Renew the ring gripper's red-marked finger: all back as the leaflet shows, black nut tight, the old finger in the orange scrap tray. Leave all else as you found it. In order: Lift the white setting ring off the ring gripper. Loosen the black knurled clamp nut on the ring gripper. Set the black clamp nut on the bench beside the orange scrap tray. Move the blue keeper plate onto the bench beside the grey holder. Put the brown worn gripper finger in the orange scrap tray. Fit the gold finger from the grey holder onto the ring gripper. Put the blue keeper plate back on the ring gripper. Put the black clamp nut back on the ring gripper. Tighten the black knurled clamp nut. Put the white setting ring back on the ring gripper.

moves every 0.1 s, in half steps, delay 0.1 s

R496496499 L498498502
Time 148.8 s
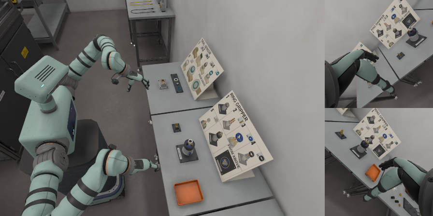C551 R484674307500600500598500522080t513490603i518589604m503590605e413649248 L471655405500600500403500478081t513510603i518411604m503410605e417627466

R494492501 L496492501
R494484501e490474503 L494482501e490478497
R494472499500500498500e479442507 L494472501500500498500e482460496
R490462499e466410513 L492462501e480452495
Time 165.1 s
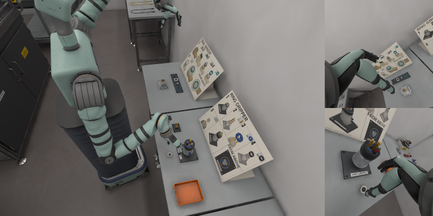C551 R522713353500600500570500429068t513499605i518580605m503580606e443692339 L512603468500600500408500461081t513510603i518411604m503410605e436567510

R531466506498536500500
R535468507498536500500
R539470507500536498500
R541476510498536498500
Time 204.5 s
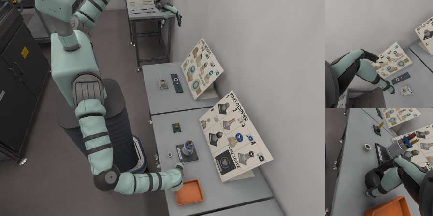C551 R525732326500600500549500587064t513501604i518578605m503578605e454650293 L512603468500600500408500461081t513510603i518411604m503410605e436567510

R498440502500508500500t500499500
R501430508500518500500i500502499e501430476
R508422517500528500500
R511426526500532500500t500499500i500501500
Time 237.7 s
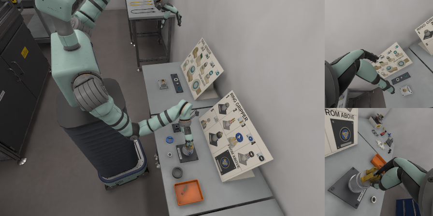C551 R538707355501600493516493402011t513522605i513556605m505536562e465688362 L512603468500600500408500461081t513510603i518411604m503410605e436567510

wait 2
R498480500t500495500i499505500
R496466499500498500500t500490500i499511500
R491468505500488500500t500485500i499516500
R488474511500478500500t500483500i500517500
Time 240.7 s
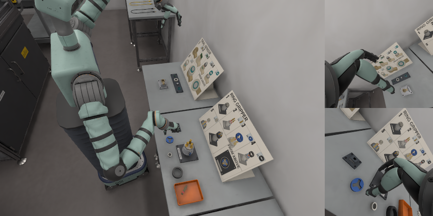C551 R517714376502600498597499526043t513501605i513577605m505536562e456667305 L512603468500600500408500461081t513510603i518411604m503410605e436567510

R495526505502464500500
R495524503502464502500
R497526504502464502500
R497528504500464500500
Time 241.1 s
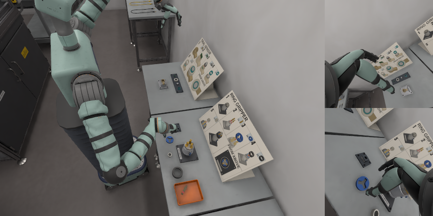C551 R516721377501600499586500552043t513501605i513577605m505536562e460661302 L512603468500600500408500461081t513510603i518411604m503410605e436567510

R498526502500468500500
R498522502502474502500
R498514502502482502500
R498508500500490500500
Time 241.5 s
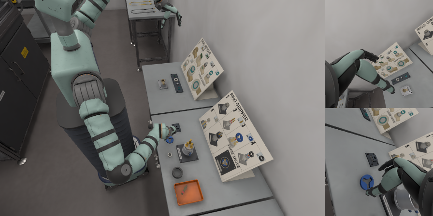C551 R516727377500600500572500570043t513501605i513577605m505536562e464657302 L512603468500600500408500461081t513510603i518411604m503410605e436567510

R498504500
R496502501
R496502501
hold
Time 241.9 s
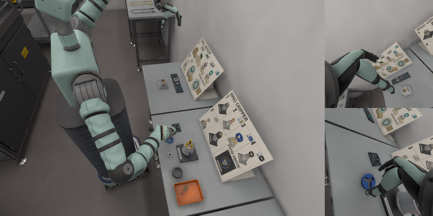C551 R516729377500600500570500572043t513501605i513577605m505536562e464658302 L512603468500600500408500461081t513510603i518411604m503410605e436567510

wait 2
Rm500500501
Rt500497500i501504500m499501510
Rt500493500i503508500m498508527
Rt500490499i504510499m498532540
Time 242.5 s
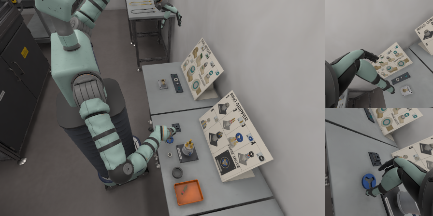C551 R516729377500600500570500572045t512500605i513579606m505536568e464658302 L512603468500600500408500461081t513510603i518411604m503410605e436567510

Rt500491499i504508499m499550533
Rm500540518
Rm501524502
Rm500512499
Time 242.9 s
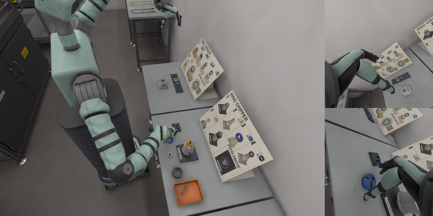C551 R516729377500600500570500572080t512490603i517588604m504581606e464658302 L512603468500600500408500461081t513510603i518411604m503410605e436567510

hold
hold
hold
hold
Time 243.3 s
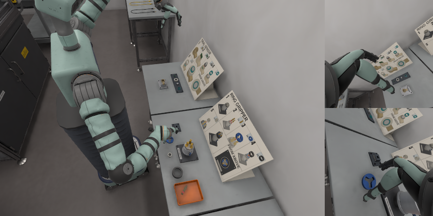C551 R516729377500600500570500572080t512490603i517588605m503589605e464658302 L512603468500600500408500461081t513510603i518411604m503410605e436567510

R498516502t500509501i500494501m500494500
R498534502i500489501m500489500
R498532500t500508501m500489500
R496522499500498500500t500505500m500495500
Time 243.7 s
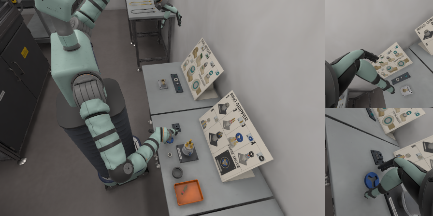C551 R516735377500600500570500572067t513498604i517577606m503579605e464661304 L512603468500600500408500461081t513510603i518411604m503410605e436567510

R496510501i500501499m500497500
R498500502500500500500t500503500m500499500
Rt500509500i500497500m500496500
Rt500501500i500499500m500499500
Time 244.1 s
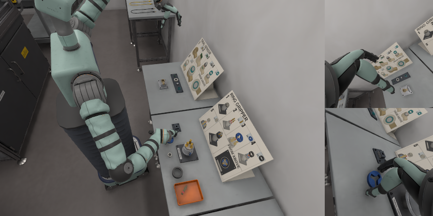C551 R516736377500600500569500572063t513502604i517577606m503578605e464661304 L512603468500600500408500461081t513510603i518411604m503410605e436567510

Rt500502500m500497500
Rt500505500i500497500m500495500
Rt500505500
Rm500495501
Rt500505500i500496500m500495500
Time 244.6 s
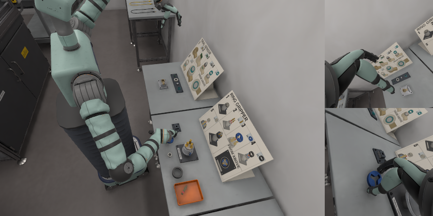C551 R516736377500600500569500572053t513507604i517574606m503573605e464661304 L512603468500600500408500461081t513510603i518411604m503410605e436567510

Rm500495500
Rt500504500i500496500
Rt500504500i500496500m500495500
Rt500504500m500495500
Rt500504500i500496500m500495500
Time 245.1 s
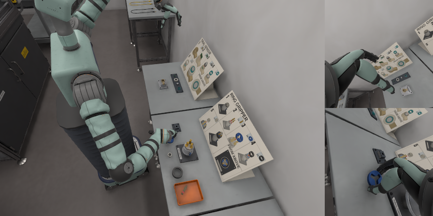C551 R516736377500600500569500572046t512510605i517570606m503567605e464661304 L512603468500600500408500461081t513510603i518411604m503410605e436567510

Rt500499500i500496500m500501500
Ri500496500
R496500499i501495500
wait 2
Ri500495500
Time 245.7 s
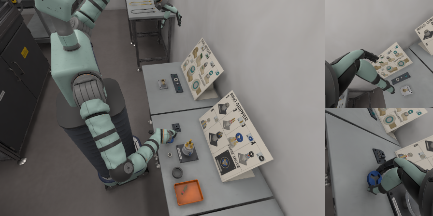C551 R516736377500600500569500572046t512509605i518567606m503568605e464661304 L512603468500600500408500461081t513510603i518411604m503410605e436567510

Rt500504500i500497500m500499500
Rt501509499i500495499m500497499
Rt501511499i500494499
Ri500493499
Ri499492499m500497500
hold
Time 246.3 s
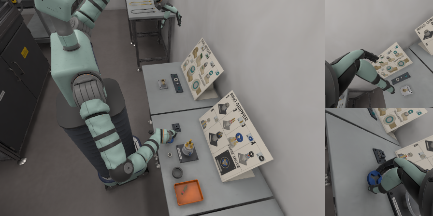C551 R516736377500600500569500572043t513511604i518567605m503567605e464661304 L512603468500600500408500461081t513510603i518411604m503410605e436567510

Rt500509499
R498496500
R498478500500496500500
R500456500500490500500
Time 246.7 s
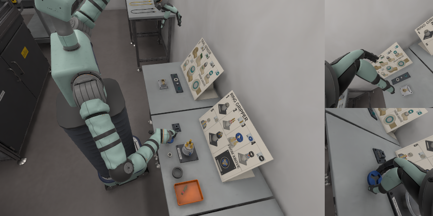C551 R516734377500600500568500573042t512511604i518566605m503567605e465660304 L512603468500600500408500461081t513510603i518411604m503410605e436567510

R503434494500482500500
R509418491500472500500
R516418486500466500500
R521424481500466500500
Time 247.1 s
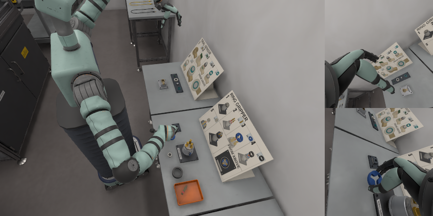C551 R518719375500600500553500585042t512511604i518566605m503566605e473642299 L512603468500600500408500461081t513510603i518411604m503410605e436567510

R528430476500466502500
R534436470500466502500
R539440465502466500500
R541446463502466500500
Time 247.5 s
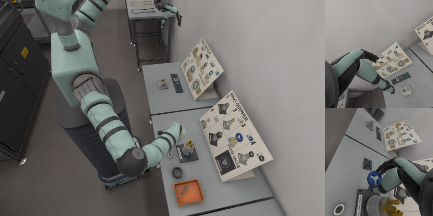C551 R526705368500600500529500596042t512511604i518566605m503566605e478626299 L512603468500600500408500461081t513510603i518411604m503410605e436567510

R546454460500466500500
R550462459500466500500
R548474460502472500500
R539488467500480500500
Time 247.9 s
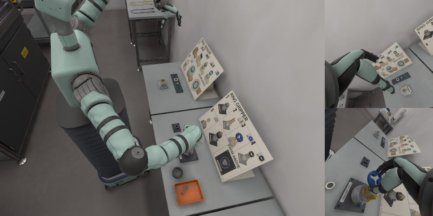C551 R537698359500600501505499600042t512511604i518566605m503566605e481628301 L512603468500600500408500461081t513510603i518411604m503410605e436567510

R525504479498486500500
R509512491
R500508498500498500500
R496504499
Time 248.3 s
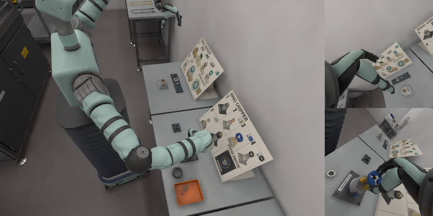C551 R541700356499600501498499600042t512511604i518566605m503566605e483631303 L513603468500600500408500461081t513510603i518411604m503410605e436567510

hold
R498500502
hold
hold
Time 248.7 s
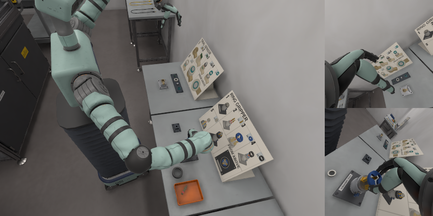C551 R541701356499600501498499600042t512511604i518566605m503566605e483632303 L512603468500600500408500461081t513510603i518411604m503410605e436567510

hold
R496496501
hold
hold
hold
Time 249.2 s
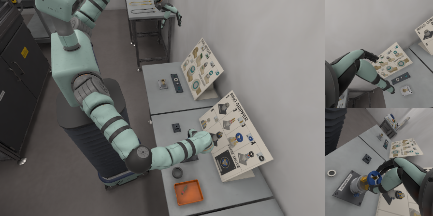C551 R541701356500600501498499600042t512511604i518566605m503566605e483632303 L512603468500600500408500461081t513510603i518411604m503410605e436567510

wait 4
R496498501499504496500
R494500501499506494500
R496498501501504496500
hold
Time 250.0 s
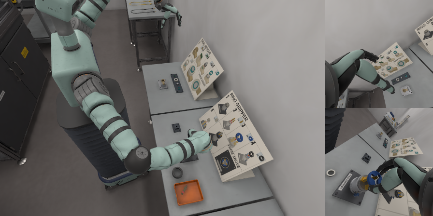C551 R541701356502600501500499600042t512511604i518566605m503566605e482631302 L512603468500600500408500461081t513510603i518411604m503410605e436567510

hold
R498498502
hold
hold
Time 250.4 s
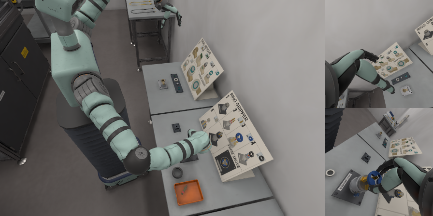C551 R541701356502600501501499600042t512511604i518566605m503566605e482631302 L512603468500600500408500461081t513510603i518411604m503410605e436567510

hold
R496498499
hold
R496498501
R498500502
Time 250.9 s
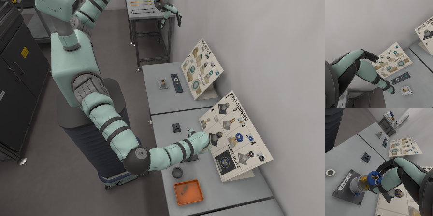C551 R541701356502600501501499600042t512511604i518566605m503566605e482631302 L512603468500600500408500461081t513510603i518411604m503410605e436567510

hold
hold
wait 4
R496494501
R496492501
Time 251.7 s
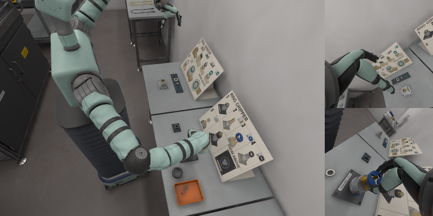C551 R541702356502600501501499600042t512511604i518566605m503566605e482631302 L512603468500600500408500461081t513510603i518411604m503410605e436567510

R498492500
hold
hold
hold
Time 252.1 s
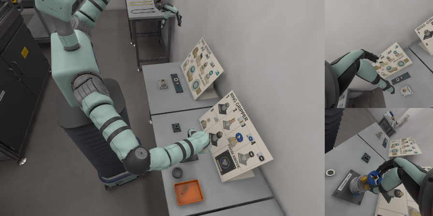C551 R541701356502600501501499600042t512511604i518566605m503566605e482631302 L512603468500600500408500461081t513510603i518411604m503410605e436567510

hold
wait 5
R498496502499500504500
R498498502499500508500
hold
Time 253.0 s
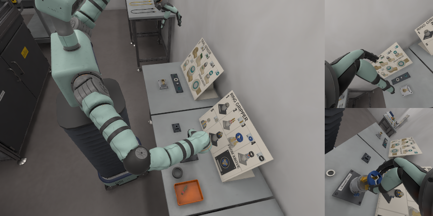C551 R541701356500600501501499600042t512511604i518566605m503566605e482632303 L512603468500600500408500461081t513510603i518411604m503410605e436567510

R498498502
hold
R498496502
hold
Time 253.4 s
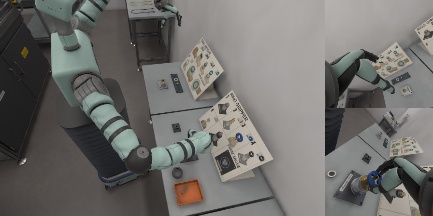C551 R541701356499600500501500600042t512511604i518566605m503566605e483632303 L512603468500600500408500461081t513510603i518411604m503410605e436567510

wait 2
R498498502
hold
R496498501
hold
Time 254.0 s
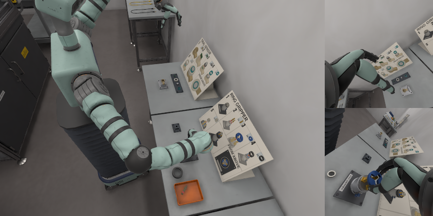C551 R541701356499600500501500600042t512511604i518566605m503566605e483632303 L512603468500600500408500461081t513510603i518411604m503410605e436567510

R498500502
hold
hold
hold
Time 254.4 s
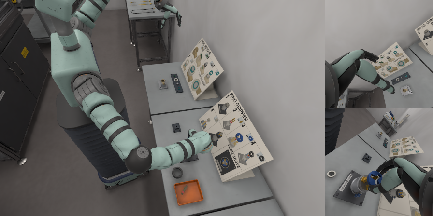C551 R541702356499600500501500600042t512511604i518566605m503566605e483632303 L512603468500600500408500461081t513510603i518411604m503410605e436567510

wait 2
R496496499
R496494499
R498492502
R498492502
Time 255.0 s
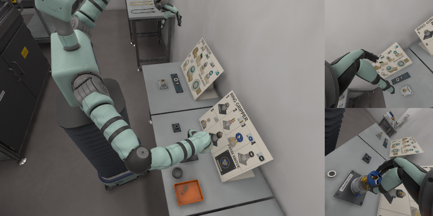C551 R541701356499600500501500600042t512511604i518566605m503566605e483632303 L512603468500600500408500461081t513510603i518411604m503410605e436567510

hold
hold
hold
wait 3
R498496502499500504500t501510499i501493500m500496499
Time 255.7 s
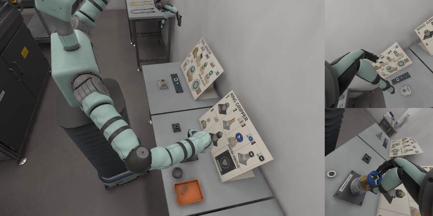C551 R541701356499600500501500600042t512511604i518566605m503566605e483632303 L512603468500600500408500461081t513510603i518411604m503410605e436567510

R498498502499502508500
hold
hold
hold
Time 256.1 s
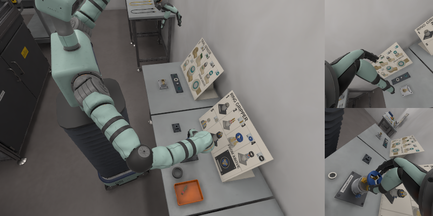C551 R541701356495600500502500600042t512511604i519566606m503566605e484632304 L512603468500600500408500461081t513510603i518411604m503410605e436567510

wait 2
R496498501
hold
R498498502
hold
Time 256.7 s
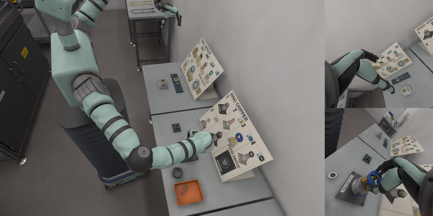C551 R541702356495600500502500600042t512511604i519566606m503566605e484632304 L512603468500600500408500461081t513510603i518411604m503410605e436567510

hold
R498498500
R496500499
R496498501
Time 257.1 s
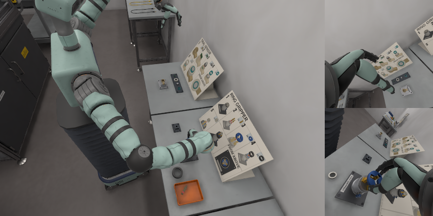C551 R541702356495600500502500600042t512511604i519566606m503566605e484633304 L512603468500600500408500461081t513510603i518411604m503410605e436567510

Rt502510499i499494499
hold
hold
hold
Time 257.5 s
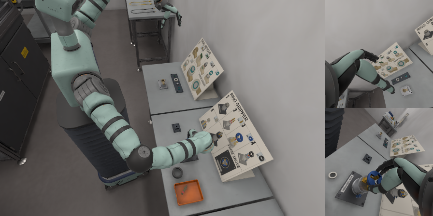C551 R541702356495600500502500600042t513511604i518566606m503566605e484633304 L512603468500600500408500461081t513510603i518411604m503410605e436567510

hold
hold
R498504502
R498512502
R498516500500500502500
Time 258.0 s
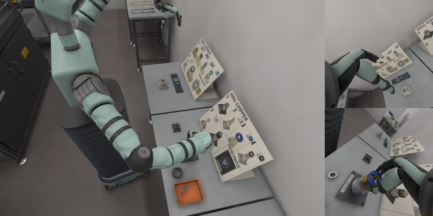C551 R541703356495600500502500600042t513511604i518566606m503566605e484634304 L512603468500600500408500461081t513510603i518411604m503410605e436567510

R498520502
R498518502500500502500
R498514502500500502500
R498512502
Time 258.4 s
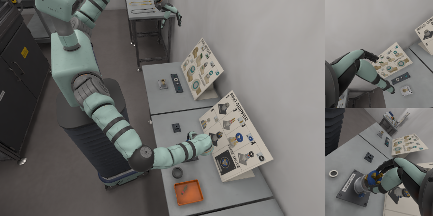C551 R541708356493600500501500600042t513511604i518566606m503566605e485637306 L513603468500600500408500461081t513510603i518411604m503410605e436567510

R498508502500500500500
hold
R498498502
hold
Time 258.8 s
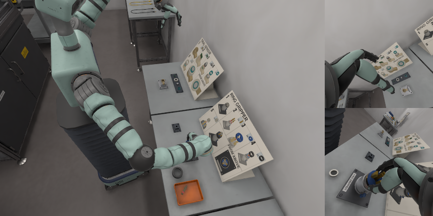C551 R541710356493600500501500600042t513511604i518566606m503566605e485638307 L512603468500600500408500461081t513510603i518411604m503410605e436567510

hold
Rt499508500i499495500m501498500
Rt500503500i500498500m500499500
Rt500499500i500501500m500501500
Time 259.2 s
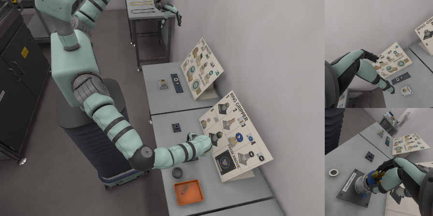C551 R541710356493600500501500600042t513511605i518566606m503566605e485638307 L512603468500600500408500461081t513510603i518411604m503410605e436567510

Ri500501500m500501500
Rt500498500i500502500m500502500
Rt500498500i500503500m500503500
Rt500494500i500507500m500506500
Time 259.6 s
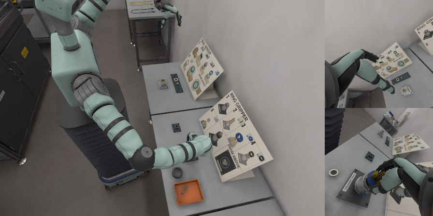C551 R541710356493600500501500600047t513509605i518568606m503568605e485638307 L512603468500600500408500461081t513510603i518411604m503410605e436567510

Rt500493500i500508500m500508500
Rt500495500
hold
Ri499501499
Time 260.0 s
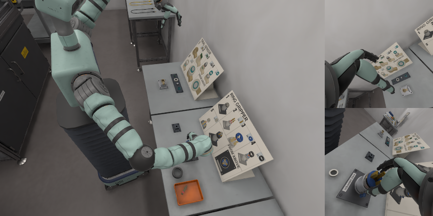C551 R541710356493600500501500600060t513503605i518576605m503576605e485638307 L512603468500600500408500461081t513510603i518411604m503410605e436567510

hold
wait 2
R496478499t500498500i500503500m501503500
R494456497500504500500t500497500i500504500m501504500
R489442488500508500500t500497500
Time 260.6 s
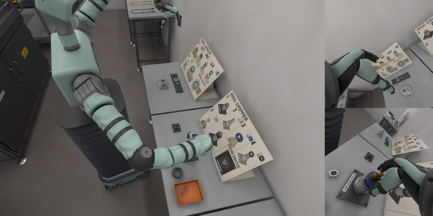C551 R541705356493600500503500600064t513501605i518578605m504578605e484635305 L513603468500600500408500461081t513510603i518411604m503410605e436567510

R481438475500512498500
R472454456500514498500
R464480440500514498500e462448466
R461510434499518496500
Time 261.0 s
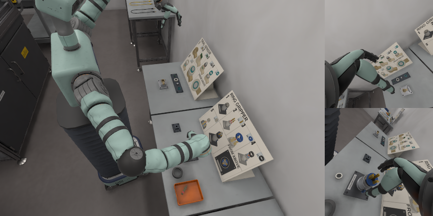C551 R536697346495600501513500599067t513499604i518580605m504580605e476623297 L512603468500600500408500461081t513510603i518411604m503410605e436567510

R459534432498520498500
R462552436500520498500
R468562443499520496500e462526481
R472570454499520496500e464552485
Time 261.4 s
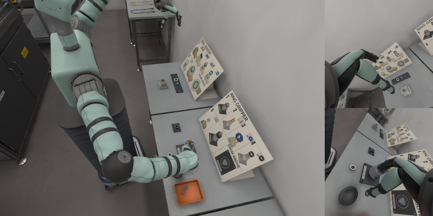C551 R528708332498600500529500596068t513499604i518580605m504580605e468622292 L512603468500600500408500461081t513510603i518411604m503410605e436568510

R475574464498518498500e461568489
R483566475498514498500e476560499
R489558488498510498500e487550504
R495536495498506498500
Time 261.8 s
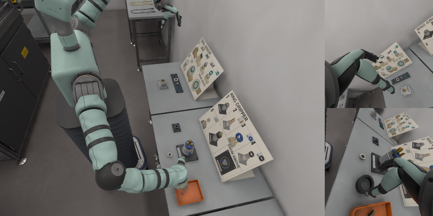C551 R525723326499600500539500592068t513499604i518580605m504580605e462635291 L512603468500600500408500461081t513510603i518411604m503410605e436567510

R496524499498504498500
R498510502
R498504502
R498500502
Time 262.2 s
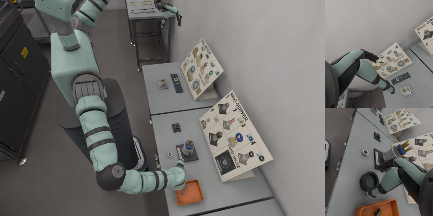C551 R525727326500600500541500591068t513499604i518580605m504580605e461639292 L512603468500600500408500461081t513510603i518411604m503410605e436567510

R496500501
hold
hold
hold
R498514502500502500500
